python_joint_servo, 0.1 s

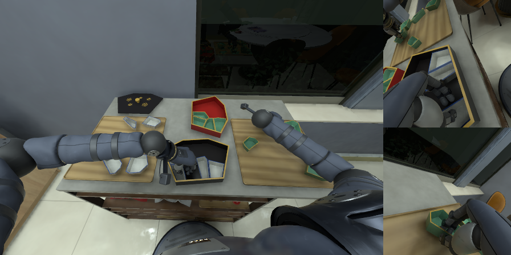R joints 11 56 -19 107 3 -97 89, 479 -522 836, 10 -27 -96, 32 -90 29, 0, tips 15 40 124, 23 53 125, 6 54 125, -10 40 62, -21 40 56. L joints 78 22 -100 114 72 -51 5, 357 -55 835, -1 12 -99, 0 99 12, 13, tips 16 -33 124, 24 -61 125, 7 -61 125, -10 -39 64, -21 -39 59. Torso joints 662. Base. Head -16 49. Camera 126 -21 1370, 63 -18 -75, -27 -96 0
right.servo_j([0.186, 0.975, -0.324, 1.873, 0.044, -1.691, 1.555])
right.gripper.move(0.000)
right.move_thumb(0.015, 0.040, 0.124)
right.move_index(0.023, 0.053, 0.125)
right.move_middle(0.006, 0.054, 0.125)
right.move_ring(-0.010, 0.040, 0.062)
right.move_little(-0.021, 0.040, 0.056)
left.servo_j([1.363, 0.384, -1.750, 1.988, 1.251, -0.899, 0.089])
left.gripper.move(0.013)
left.move_thumb(0.016, -0.033, 0.124)
left.move_index(0.024, -0.061, 0.125)
left.move_middle(0.007, -0.061, 0.125)
left.move_ring(-0.010, -0.039, 0.064)
left.move_little(-0.021, -0.039, 0.059)
torso.move(0.662)
base.move(0.000, 0.000, 0.000)
head.move(-0.271, 0.854)

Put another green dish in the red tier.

right.servo_j([0.231, 0.981, -0.308, 1.908, 0.067, -1.758, 1.516])
right.move_thumb(0.017, 0.052, 0.120)
right.move_index(0.022, 0.046, 0.123)
right.move_middle(0.006, 0.048, 0.122)
right.move_ring(-0.010, 0.040, 0.059)
right.move_little(-0.021, 0.040, 0.054)
left.servo_j([1.398, 0.400, -1.722, 2.020, 1.289, -0.923, 0.083])
left.move_ring(-0.010, -0.040, 0.065)
left.move_little(-0.021, -0.040, 0.060)
